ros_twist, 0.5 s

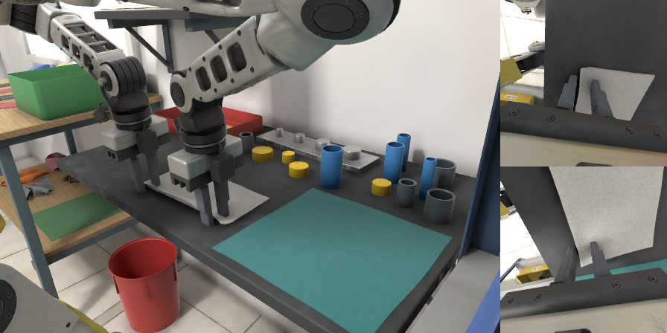R 243 -288 14, 5 -2 -100, 95 -32 5, 24. L 293 -104 14, 5 -1 -100, 95 -32 5, 23. Base. Camera -208 -585 335, 81 41 -41, 43 -90 -4

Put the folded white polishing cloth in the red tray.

right_twist: {linear: {x: 0.011, y: -0.004, z: -0.001}, angular: {x: 0.00, y: 0.00, z: 0.00}}
right_gripper: {position: 0.011}
left_twist: {linear: {x: 0.011, y: -0.004, z: 0.000}, angular: {x: 0.00, y: -0.01, z: 0.00}}
left_gripper: {position: 0.012}
cmd_vel: {linear: {x: 0.000, y: 0.000}, angular: {z: 0.000}}
